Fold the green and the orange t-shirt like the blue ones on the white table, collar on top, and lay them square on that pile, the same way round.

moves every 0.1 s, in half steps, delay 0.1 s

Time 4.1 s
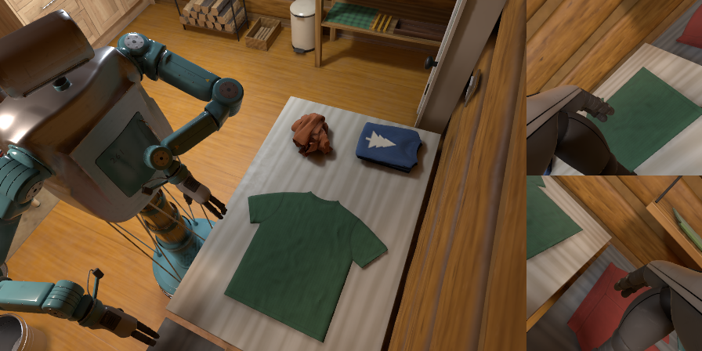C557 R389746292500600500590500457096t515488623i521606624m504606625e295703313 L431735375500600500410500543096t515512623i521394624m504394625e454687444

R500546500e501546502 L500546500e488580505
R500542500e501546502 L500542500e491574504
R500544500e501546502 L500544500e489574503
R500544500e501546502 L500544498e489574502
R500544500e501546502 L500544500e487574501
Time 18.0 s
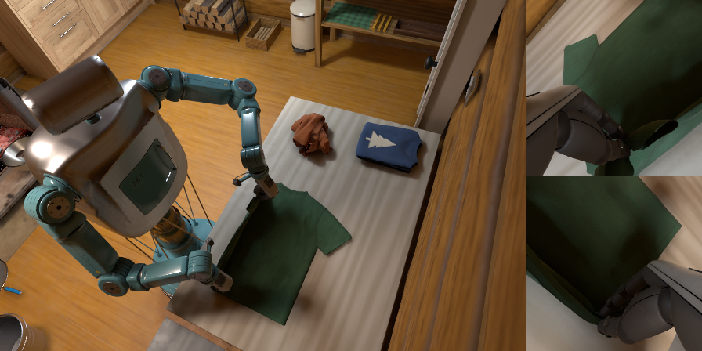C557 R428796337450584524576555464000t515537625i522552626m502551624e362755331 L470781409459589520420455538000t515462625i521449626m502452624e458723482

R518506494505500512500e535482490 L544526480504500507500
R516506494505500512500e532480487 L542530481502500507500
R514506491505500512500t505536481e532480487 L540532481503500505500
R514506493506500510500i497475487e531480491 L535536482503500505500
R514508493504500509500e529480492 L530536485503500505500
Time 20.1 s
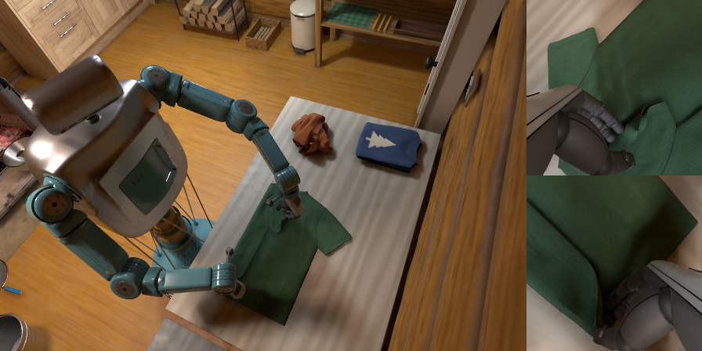C557 R436798334439573530566568469034t515521625i521571626m504569625e377746326 L489796401451584524425445536034t515478625i521428626m504431625e458725459

R505498497496500493500t500501500 L503498497497500495500t500499500i501500500
R505498497496500491500 L505498497497500495500t500499500i500501500
R504496499496500493500 L504496499497500495500
R504496499498500493500 L505496497497500495500
R504498499498500493500 L504498499499498496500
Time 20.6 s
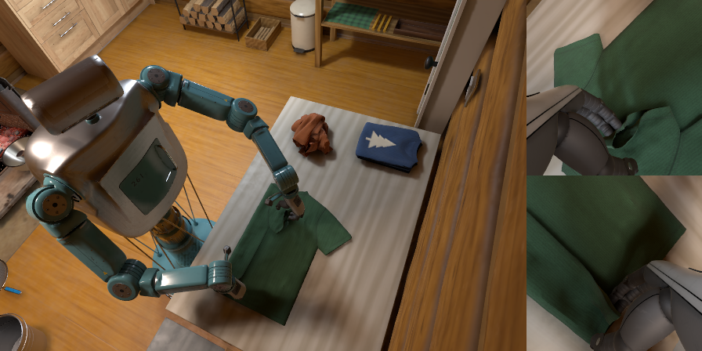C557 R437797333444579526571562466042t515518624i521575626m504575625e374747326 L490795400454586522422449537042t515482624i521425625m504425625e458725461

R503498497496500493500 L504498499499498496500
R503496497496500493500 L502498499499500496500
R502498499 L502498499
R502498500499500498500 L502500499499500498500
hold
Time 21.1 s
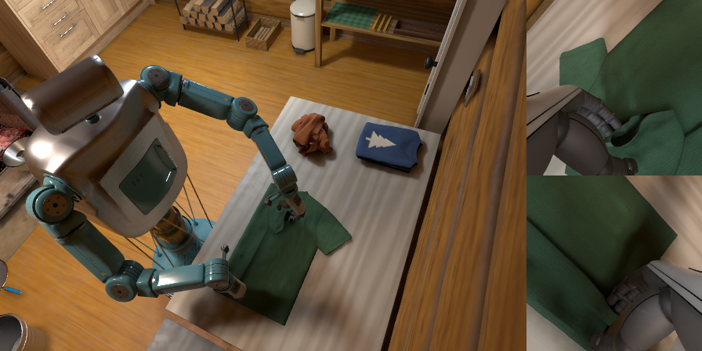C557 R438796332449582524574557464042t515518624i521575626m504575625e373747325 L491795399457588521420452537042t515482624i521425625m504425625e458725462

R500500500 L500500500
hold
hold
R510492494498500493500 L510490494497500495500
R519482490495500486500 L521480489494500490500
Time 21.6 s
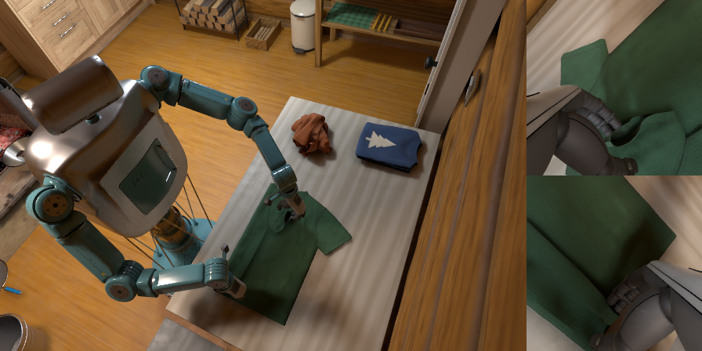C557 R439796332449583524575556464042t515518624i521575626m504575625e372748325 L491795399458589520420454538042t515482624i521425625m504425625e458725462

R531472483491500477500 L533470481492502484500e510482502
R540470479488500472500 L541468477491502479500
R547474474487500470500 L545472476489500477500
R552480473487500470500 L545478476487500476500
R552486471486500472500 L545484474487500476500
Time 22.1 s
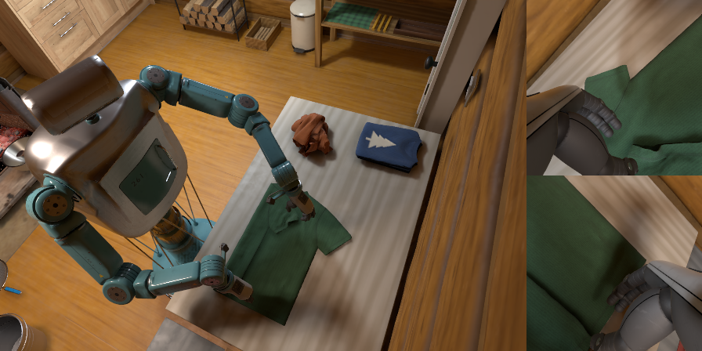C557 R449790327469594515585534460042t515518624i521575626m504575625e371747323 L502788393474596513414471541042t515482624i521425625m504425625e460722462

R555488470486500472500 L545488474487500476500
R557492468487500470500 L543492475487500476500
R557494468487500470500 L541494477489500477500
R547496474487502476500 L533496481491500479500
R535498482490500481500 L526498486493500486500
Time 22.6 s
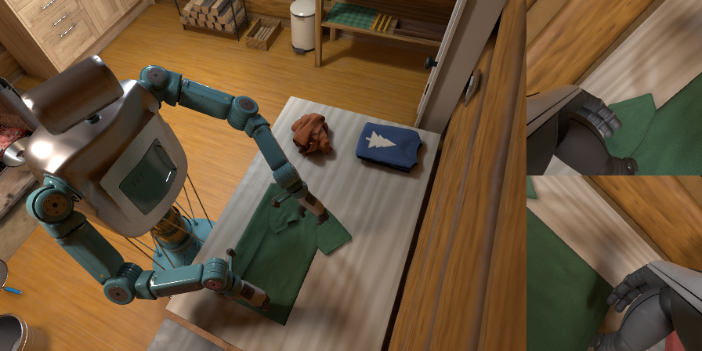C557 R465788318494600504590507457042t515518624i521575626m504575625e373746323 L514785387495600502410494543042t515482624i521425625m504425625e460722460

R519500490 L514500493496500493500
hold
hold
R500500502
hold
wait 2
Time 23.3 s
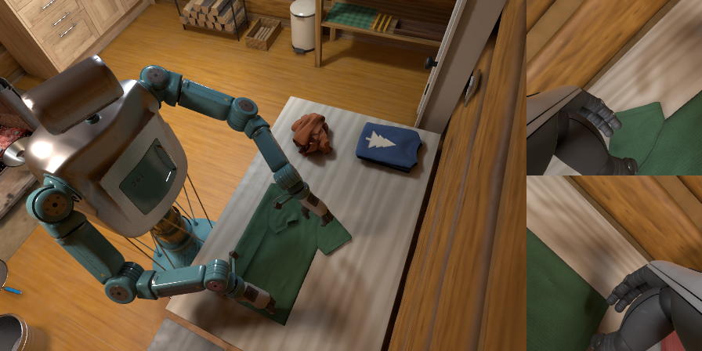C557 R468788316500600500590500457042t515518624i521575626m504575625e374746324 L517785385499600499410500544042t515482624i521425625m504425625e459723459

L500498500
R500498500e499506494 Le505500503
Re502512492 Le509506506
Re502518492 Le509512506
Re502520492 Le510514509
Re504524491 Le512518509
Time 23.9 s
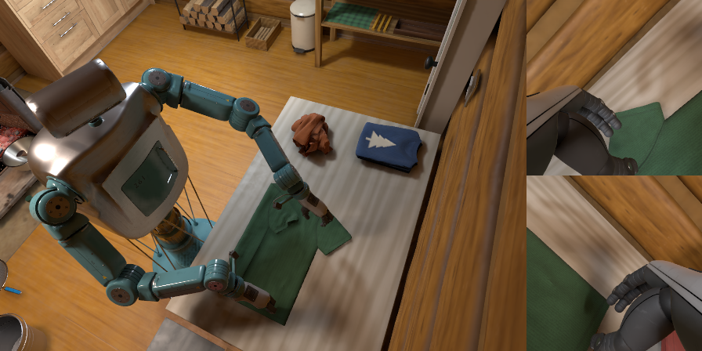C557 R468787317500600500590500457042t515518624i521575626m504575625e374748322 L517785385499600500410500544042t515482624i521425625m504425625e460724460

Re505528489 L500498500e514522510
Re507532489 Le514524510
R500498500e509534488 L500498500e516524510
Re511536488 Le516526510
Re511536488 Le516528510
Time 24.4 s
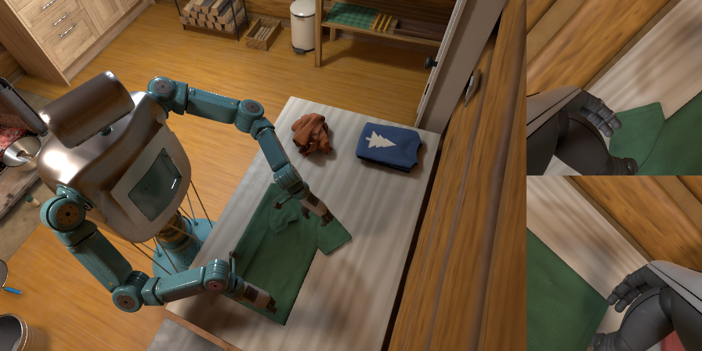C557 R468787316500600500590500457042t515518624i521575626m504575625e375756320 L517785385500600499410500544042t515482624i521425625m504425625e464730463

Re513536487 Le517528508
Re515536487 Le517528506
Re515536487 Le517528506
Re517534488 Le517528506
Re517534488 Le517528504
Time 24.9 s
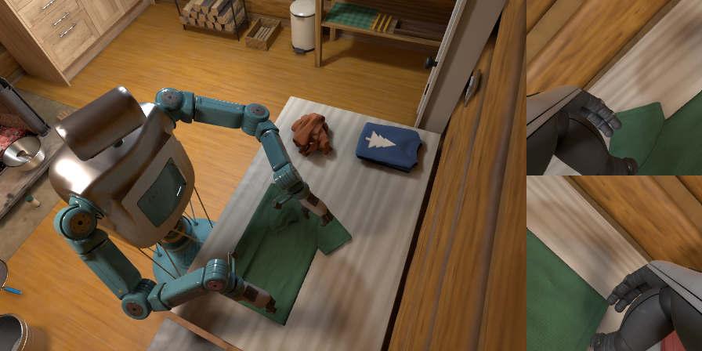C557 R468787316500600500590500457042t515518624i521575626m504575625e379765317 L517785385500600499410500544042t515482624i521425625m504425625e468737465

Re519534488 Le517528504
Re521534489 Le518528502
Re521534489 Le518528502
Re519528490 L500500500e516524502
R500502500e516522492 L500502500e512520501
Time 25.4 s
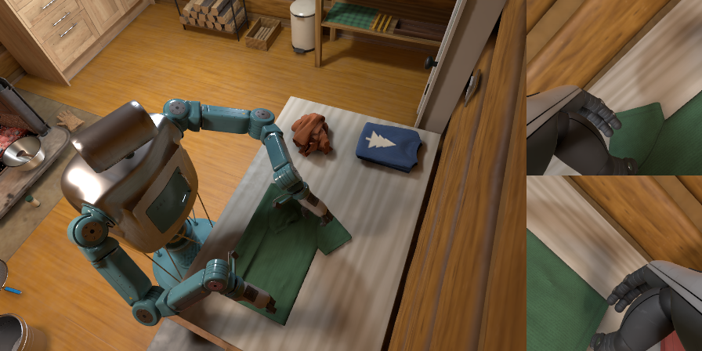C557 R468787316501600500590500457042t515518624i521575626m504575625e384775313 L517785385499600499410500544042t515482624i521425625m504425625e473745466

Re514518495 Le511516498
Re511516497 L500502500e508512500
R502502500 L500502500e506508499
Le502506499
hold
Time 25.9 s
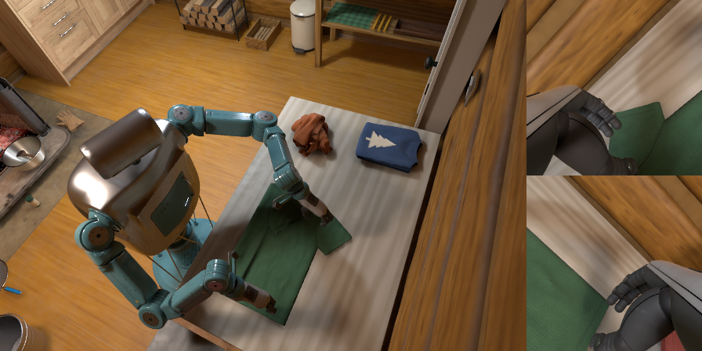C557 R469787316500600500590500457042t515518624i521575626m504575625e387779312 L517785385499600499410500544042t515482624i521425625m504425625e475749466

hold
hold
R512504495t500501500i500499500m500499500 L516504492t500499500
R524506487 L533506483t500495499i500502500m500501500
R533510481500502500500 L545510474500500498500t500499500i500501500
R536516480 L550516471
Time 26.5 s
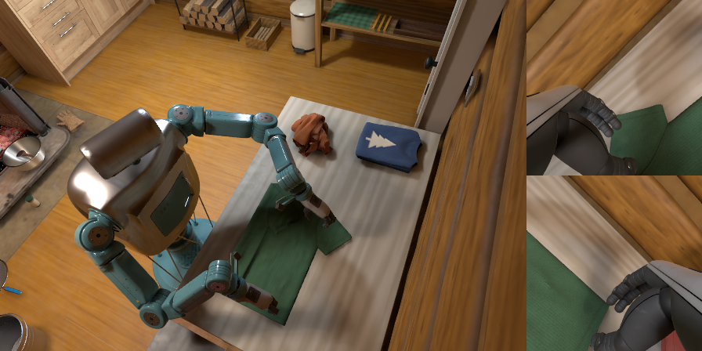C557 R471788315500600500590500457041t515519624i521575626m504575625e389779312 L520785384499600500410499544040t515480624i521425625m504425625e476749464

R535520482 L550522473
R530522485 L545528476502498500500
R526528486498500500500 L540536479
R521536489 L536542480500500498500
R516536494 L528544486
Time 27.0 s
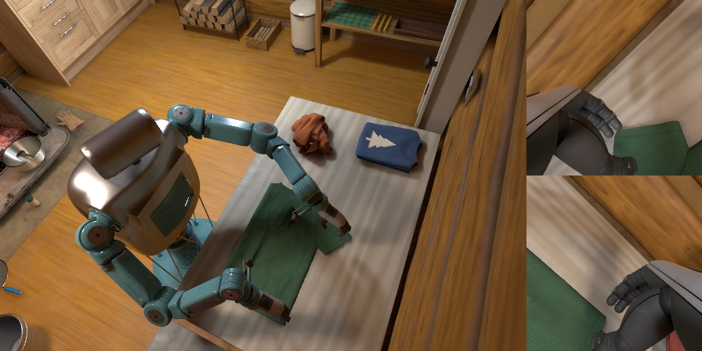C557 R479792311500600500590500456041t515519624i521574626m504575625e392777313 L531791377499600501410499543039t515480624i521426625m504426625e475748451

R511530497 L519538490
R505516497 L509522496
R500506498 L502508499
hold
R500500500
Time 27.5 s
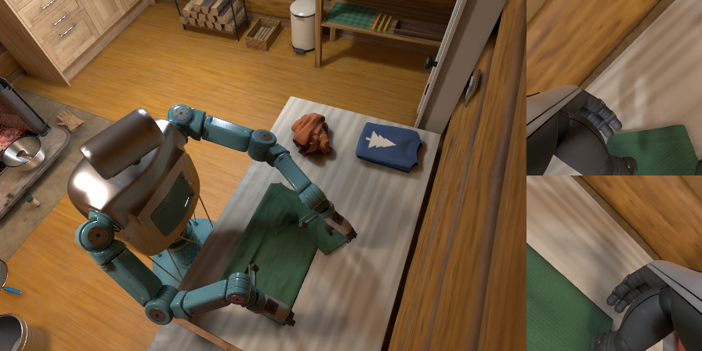C557 R482799309500600500590500456041t515519624i521574626m504575625e392778315 L536799375500600501410500543040t515480624i521426625m504426625e473750445

hold
R500504500 L502504500
R500512500 L502510500
R500518500 L500516500
R502518500502498500500 L500518502498500500500
R500514500 L501514502
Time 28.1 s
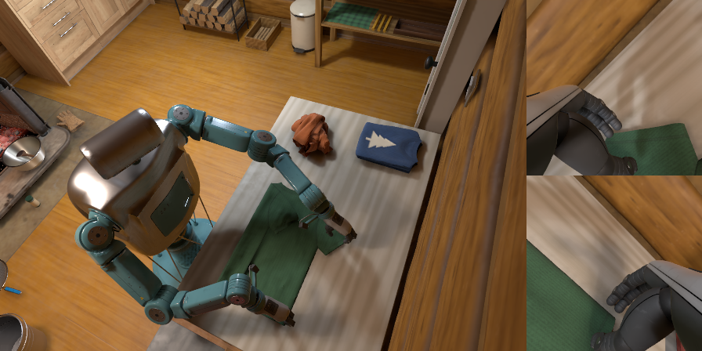C557 R482801309500600500590500456041t515519624i521574626m504575625e392778315 L537801375500600501410500543040t515480624i521426625m504426625e473751445

R500508500
hold
hold
hold
L500502500
R500504500 L500504500
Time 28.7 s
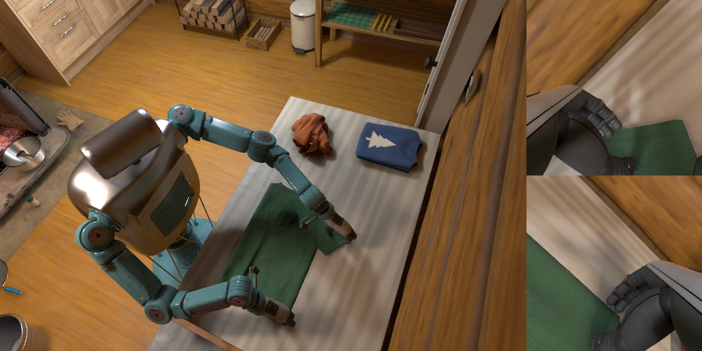C557 R482803309500600501590500457041t515519624i521574626m504575625e391779315 L537803375500600500410500543040t515480624i521426625m504426625e473752445

R500506500 L500506500
R500508500 L500508500
R500508500 L500508500
R500508500 L500508500
hold
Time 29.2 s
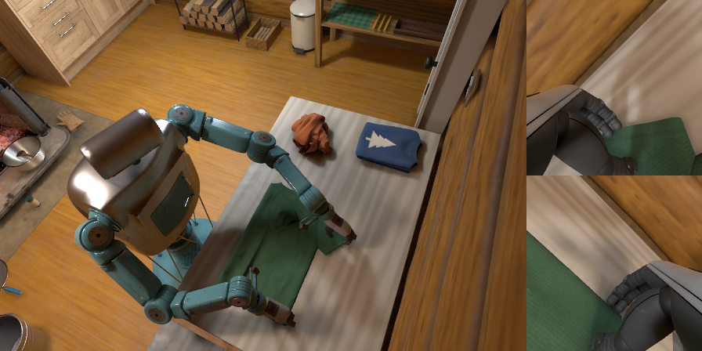C557 R482804309500600501590500457041t515519624i521574626m504575625e391779315 L537804375500600500410500543040t515480624i521426625m504426625e472753445

hold
Rt500503500i500496500m500497500 Lt500498500i500502500m500502500
Rt500505500i500494500m500495500 L500506500t500495500i500504500m500504500
Ri500494500m500495500
R500508498t500505500i500494500m500495500 L500508498t500495500i500504500m500504500
Rt500505500i500494500m500495500 Lt500495500i500504500m500504500
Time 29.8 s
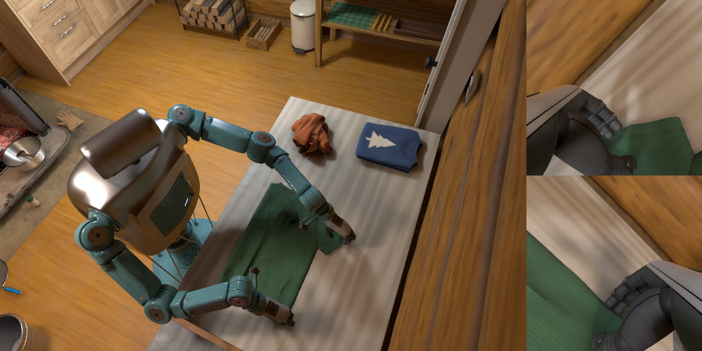C557 R482804310500600501590501457034t515521625i521569626m505570625e391779315 L537805375500600500410501543034t515478624i521429625m504429625e472753445

Rt500505500i500494500m500495500 Lm500504501
Rt500506500i500494500m500495500 Lt501495500i500504501m500504501
Rt500506500i500494500m500495500 L502510500t501494499i500504500m500504500
Rt500507500i500494500m500495500 Lt501494500i500505500m500505500
R500508498t500507500i500493500m500495500 Li500506500m500505500
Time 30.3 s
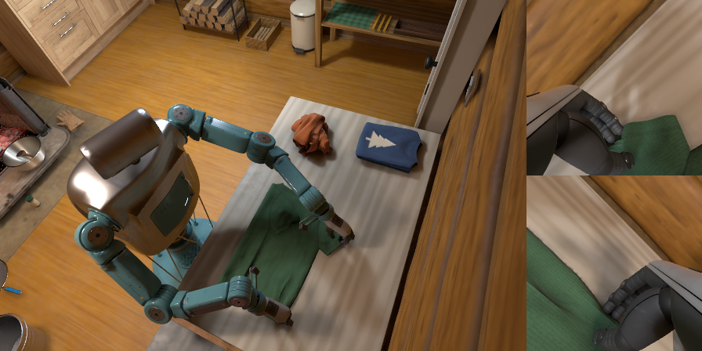C557 R482804310500600501590501457022t515525625i521560626m505562626e391779315 L537805375501600500410501543023t515473625i521435626m504435625e472753445

Rt500508500i500493500m500494500 Lt500496500i500505500m500504500
R500508498t500508499i500493499m500494500 Lt500494500i500506500m500504500
Rt500509499i500492498m500494500 Lt500494500i500506500m500504501
Rt500508499m500494499 L501508502t501494500i500506500m500504501
Rt500502499m500494499 Lt501493499i500506499m500505500
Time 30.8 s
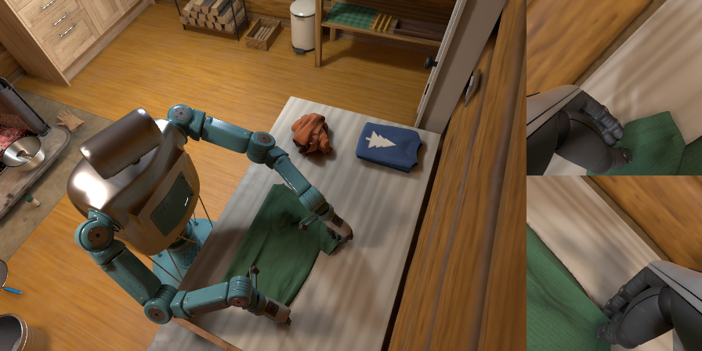C557 R482804310500600501590500457005t515532625i521550626m505554626e391779315 L537805375501600500410501543010t514468625i521443626m504442625e472753445

Rm500494499 Lt501493499i500506499m500505500
Rt502517495i499491497m500496498 L500510500t500493499i500506499m500505500
Rt503530489i498483492m500493495 Lt500498499m500505500
Rt505540481i496477487m501490493 Lm500505500
Lt501489497i499506498m500502499
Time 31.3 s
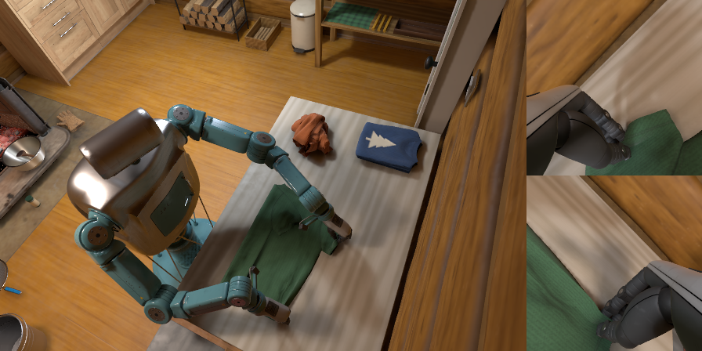C557 R482804310500600501590500457001t515534625i521549625m504549625e391779315 L537804375501600500410501543000t514465625i522449626m504449626e472753445

Ri497476487 L500510502t503475491i498514494m500505496
Lt505463483i497522489m501509494
Lt506461481i497524487m501510494
hold
hold
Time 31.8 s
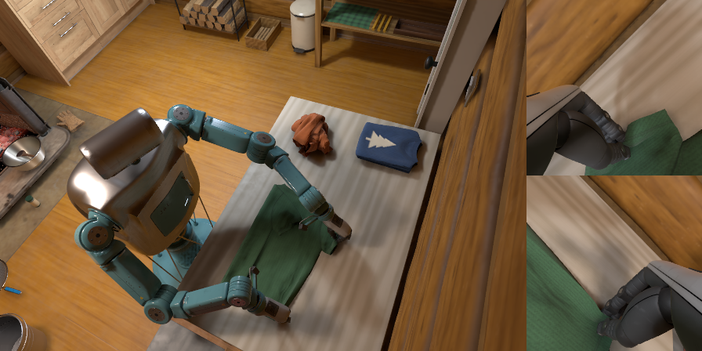C557 R482804309500600501590500457000t515535625i522549625m508550625e391779315 L537805375501600500410501543000t514464625i521450626m505451625e472753445

hold
R500508498 Lm500511494
hold
hold
L502510500
R500510500
hold
R500508498
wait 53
R500506500498500500500 L500502502
R500502500499500498500 L497492503500500498500
R498496500497502495500 L493478504499500496500
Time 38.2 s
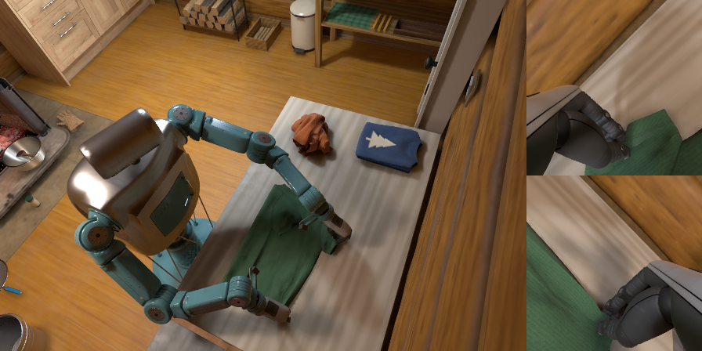C557 R482804310500600500590500457000t515535624i522550625m508550625e391779315 L536805375500600500410500543000t514463625i522450626m505450625e472753445

R496490501496502493500 L488466505497500495500
R493486502496500493500 L486456509496500493500
R493484504494500490500 L481452510496500493500
R491482504495500488500 L476450513496500491500
R489482503495500488500 L472452514496500491500
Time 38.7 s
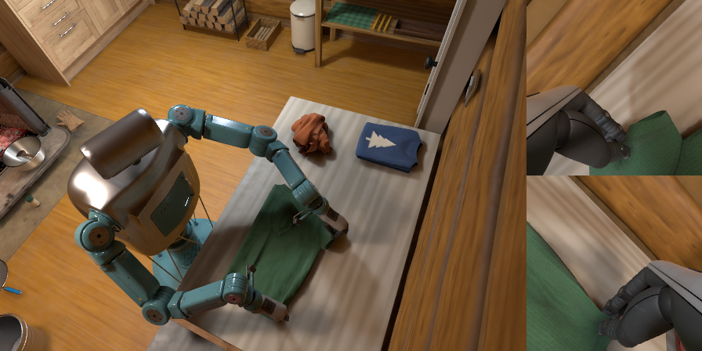C557 R481801310507600497590493457000t515535624i522550625m508550625e388781315 L533795376506600497410507543000t514463625i522450626m505450625e474752453

R488484505494500490500 L470456515496500491500
R488488507495500488500 L468460515494500490500
R486492505495500488500 L465466516494500490500
R486492505495500488500 L460472519496500491500e501496539
R486492507495500488500 L456474520496500491500
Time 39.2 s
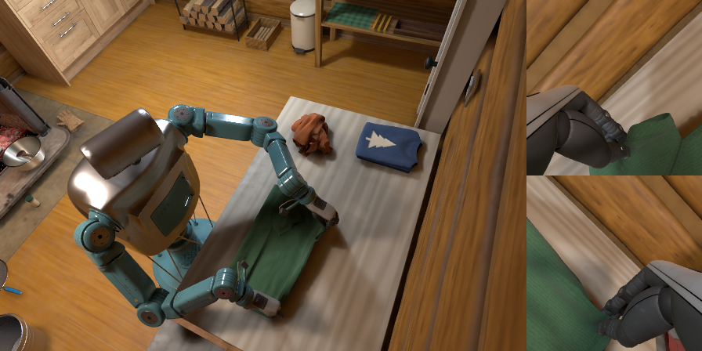C557 R478797311517598492588481457000t515535624i522550625m508550625e382784314 L526784380515599493411517542000t514463625i522450626m505450625e474752464

R486494509495500488500 L454474522494500490500
R484496506493500488500 L453480524494500490500
R484498506493500488500 L451486525497500489500
R484498508495500488500 L451492523497500489500
R484500508495500488500 L451498523494500490500
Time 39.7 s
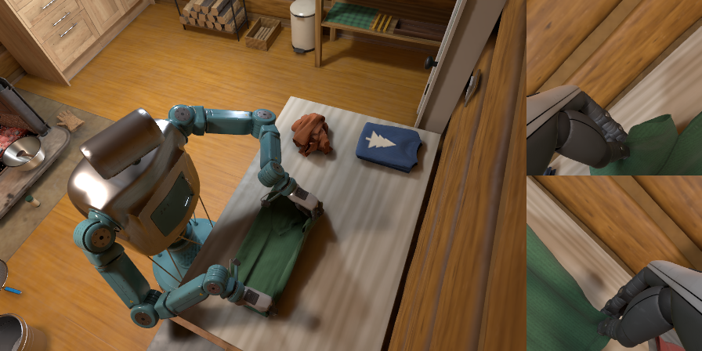C557 R475796313528595486586469459000t515535624i522550625m508550625e375788314 L514778386525596488413528541000t514463625i522450626m505450625e473753474

R484502508495500488500 L451506523494500490500
R484504508495500488500 L451512523496500491500e488512532
R484504508495500488500 L451518523497500489500e489512530
R484504508493500488500 L453520524497500489500
R486504509493500488500 L454522522496500491500
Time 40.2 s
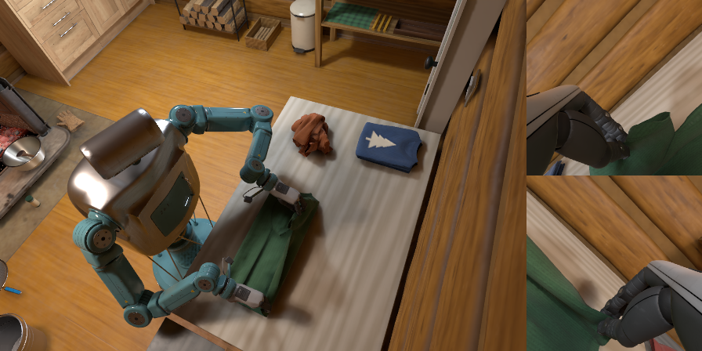C557 R471796315538591481582458461000t515535624i522550625m508550625e367792316 L501779392535592484417538540000t514463625i522450626m505450625e470757482

R484504506495500488500 L456524520494500490500
R484506506495500488500 L458526521494500490500
R486506507495500488500 L462528520496500491500
R488506507496500491500 L465532516498500493500
R488506505496500491500 L465536516498500493500
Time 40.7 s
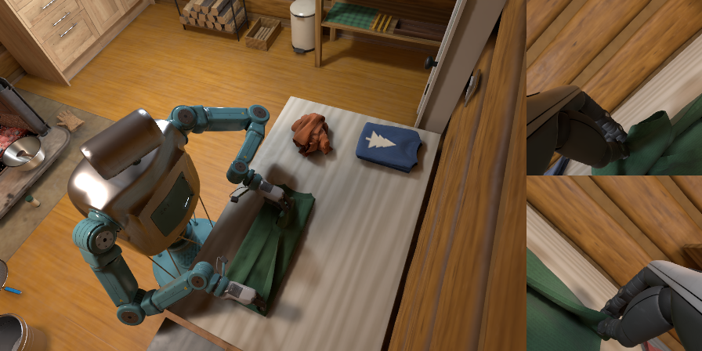C557 R467797316547585477577448463000t515535624i522550626m508550625e359795318 L491784397542588480420547538000t514463625i522450626m505450625e465763489

R488508505496500493500 L470536515498500493500
R488506505496500493500 L474534512498500493500
R490506506498500493500 L481528510497500495500e487510509
R495504503 L486522507
R498502501499500498500 L493512502499500498500
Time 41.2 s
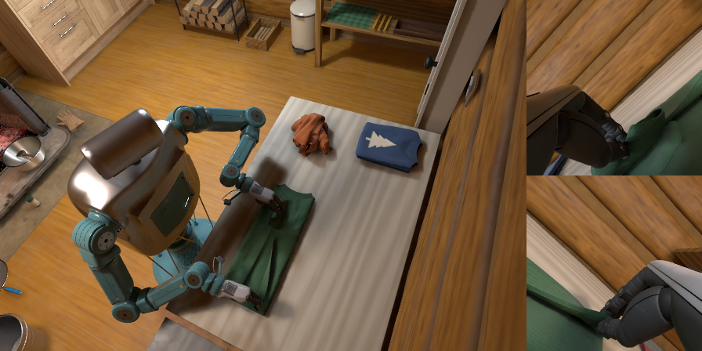C557 R465798318553581474573441465000t515535624i522550626m508550625e353797321 L483793401548585477423553537000t514462625i522450626m505450625e460768492

R500502500
hold
hold
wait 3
R498500500502500500500t504533485i497479489m497491494 Lt505467484i497521490m500508495
R498498500501500502500t501514494i499497497m497503498 L500498500501500502500t503487494i499503497m499495499
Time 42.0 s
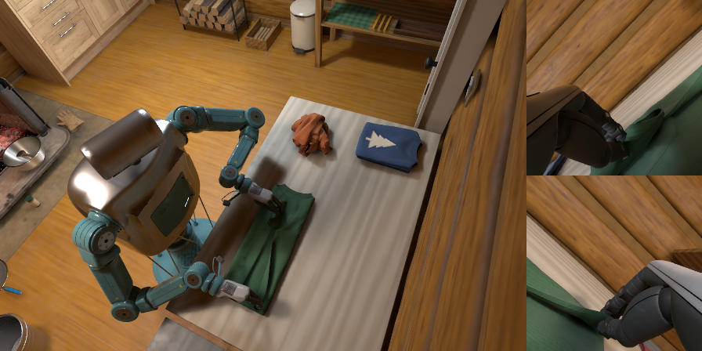C557 R464798318554580473572440466000t515535624i522550626m508550625e353797321 L482795401549584477424554536000t514462625i522450626m505450625e459769493

R498496501501500504500t500491500i500517501m497519501 Lt501511499i500482501m499481500
R498496501501500504500t500482500i500522500m498518500e505494489 L500496500501500502500t501521500i499481499m499477500
R498496501503500505500t500478501i499522499m498517500 L498496501503500505500t501524501i499477499m499481501
R496496501503500505500t500488500i499513499m499510500 L498496500t500513500i500488499m500491500
R495494503503500505500t500496500i500505500 L500496500503502505500t500503500
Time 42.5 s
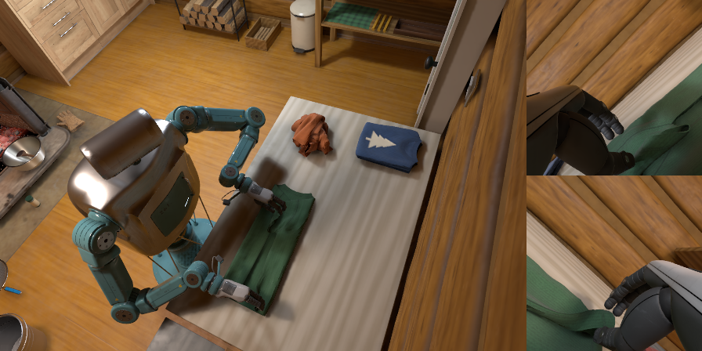C557 R463798318552582475574443465034t515522624i521571625m505570625e354796319 L482794401547586478423552537035t515479624i521430625m504427625e460768492

R495494503503500505500 L500496500
R496494501502500507500t500501500 L500494500501500504500
R496496501502500507500i500499500 L498496500501500504500
R498496501503500505500 L498496500503500505500
R498496501503500505500 L500496500503500505500
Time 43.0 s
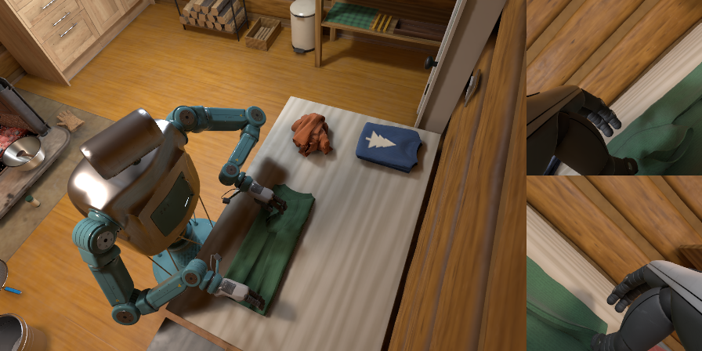C557 R462796319547585477577447463042t515518624i521576625m504575625e355795318 L481793401543588479421548538042t515482624i521424625m504424625e461767492

R498496501
R498498501501500502500 L500498500
hold
hold
hold
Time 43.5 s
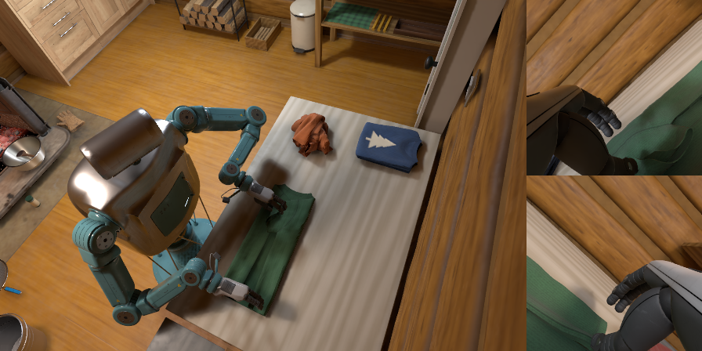C557 R461796319545587478578450462042t515518624i521575625m504575625e356795318 L481793401541589480420546539042t515482624i521424625m504424625e461766491

R490490506502500507500 L491492504504500507500
R479478511507500514500 L483482510507500514500
R469466517511500521500 L479474511508498518500
R466464521513498524500 L486482509507498514500
R478476515508498516500
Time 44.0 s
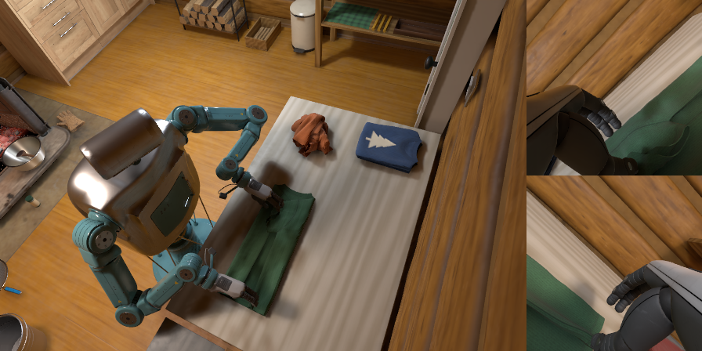C557 R456791322535592484583461460042t515518624i521575625m504575625e359794316 L477789403532593484416536540042t515482624i521424625m504424625e463765491

R492490506
hold
R500500500
hold
R502500499501500504500 L502500499501500502500
R505500497502500507500 L505500497504500507500
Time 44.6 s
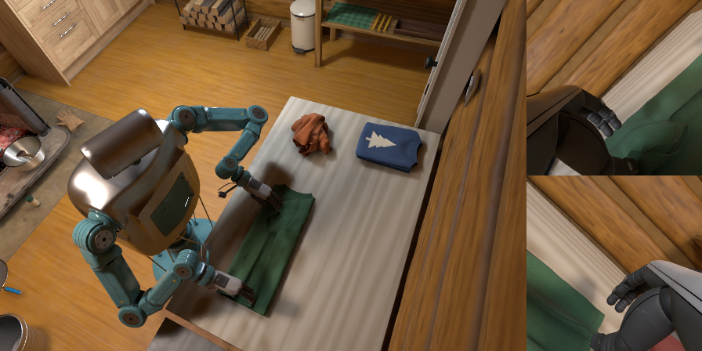C557 R454789324530594486585467460042t515518624i521575625m504575625e363793316 L477789403531594485415535540042t515482624i521424625m504424625e463764490

R508500494505500512500 L509500496505500512500
R510502492508500516500 L512500495508500516500
R513500491509502521500 L514500493511500523500
R515502489510502525500 L514500491512500526500e519478482
R515504489512500528500 L514500491512500526500
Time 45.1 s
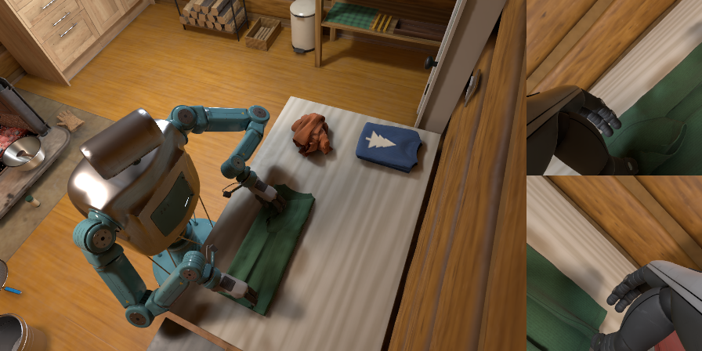C557 R456789322516598492589482457042t515518624i521575625m504575625e371791315 L479789402517598492411518542042t515482624i521424625m504424625e466762487

R515504489514500526500 L514500491512500526500
R513504491514500526500 L514500491512500528500
R511506490512500526500 L514502493512500528500
R510510492512500526500 L512506493512500526500
R510514492512500526500 L510510492512500526500
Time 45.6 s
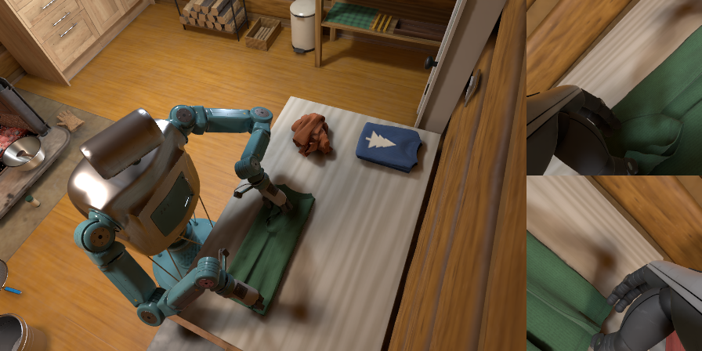C557 R458791320492600504590509457042t515518624i521575625m504575625e383785315 L482790401492600504410491543042t515482624i521424625m504424625e470758481

R510518492510500525500 L510516492512500526500
R508522492511500523500 L510520494511500523500
R506524493511500523500 L510522494511500523500
R506522493511500523500 L507522496511500523500
R503518497509500521500e519482496 L502520499509500521500
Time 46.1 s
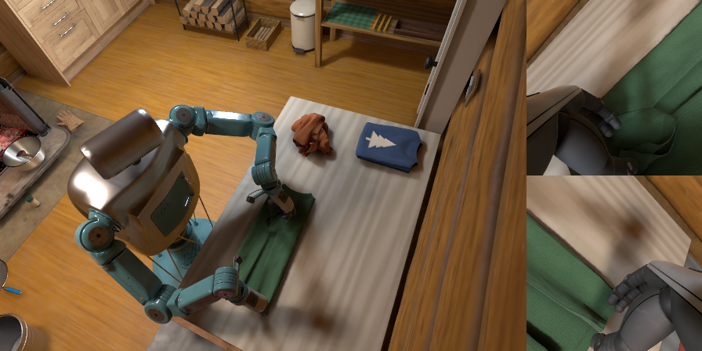C557 R460796318469594514585534459042t515518624i521575625m504575625e391780316 L484794399470594514415467540042t515482624i521424625m504424625e471758474

R496514501507500514500e506488491 L495514505507500512500
R486508505e493498486 L483510510503500505500
R477506511e479502483 L469508517501500502500
R472504514e475504477 L461506524
R470502515e473500477 L457502527
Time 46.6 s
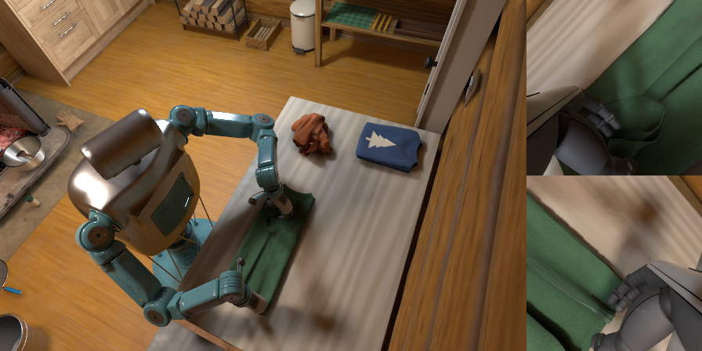C557 R456799320462591518582542461042t515518624i521575625m504575625e392777313 L479797402462591518418458539042t515482624i521424625m504424625e471759473

R467502517e473500475 L454502528
R467502517e473498475 L454502530
R465502516e473498475 L458502529
R468500515e475494475 L467500525
R472496516500498498500e475490475 L479498520499502498500
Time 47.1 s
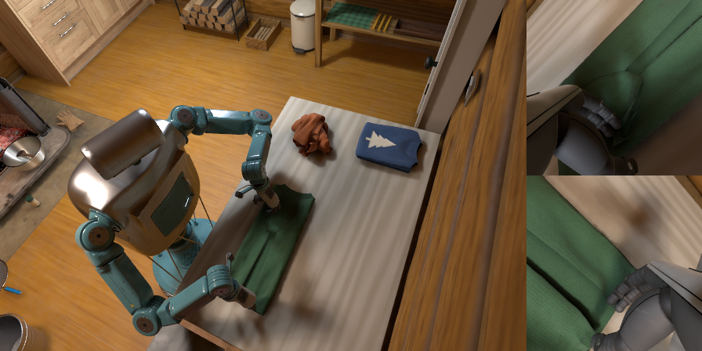C557 R448799324462591518582542461042t515518624i521575625m504575625e384777307 L468798409462591518418458539042t515482624i521424625m504424625e469761481

R475490517499494494500e476486474 L492492517498506493500
R477478519496490491500e481478469 L501478515494510490500
R480462522495488488500e488466464 L507464514493512488500
R486448523495488486500e498456465 L509454514493512488500
R490442524495490486500e504448466 L510448517495512488500
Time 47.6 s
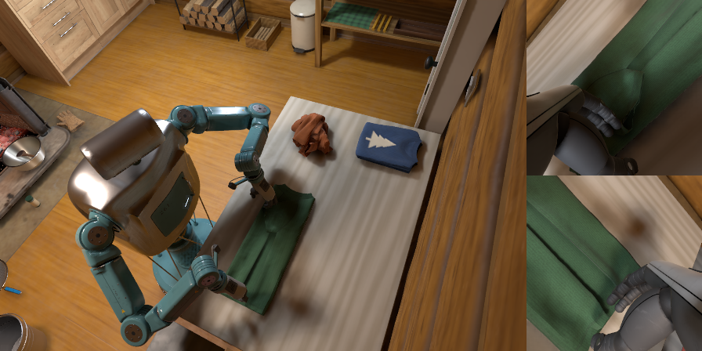C557 R442793329468594512588534466042t515518624i521575625m504575625e379772299 L467793414471594516418466547042t515482624i521424625m504424625e468759487

R493448521497492489500e509450471 L511452515494510490500
R496458516498492493500e508456477 L510460511496508493500
R498474510499496496500e505470487 L507476506
R499488504500498498500e501486494
R500498502 L500498500500500500500
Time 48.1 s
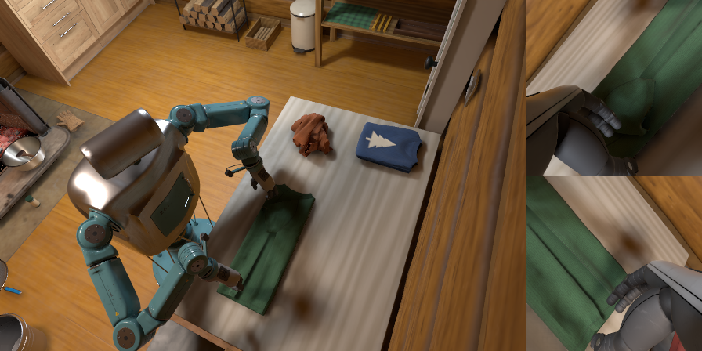C557 R440783333475597508592526470042t515518624i521575625m504575625e381761292 L469783416478596515420474553042t515482624i521424625m504424625e468753492

hold
hold
B500501499
B503506490
B508514474
B513524458
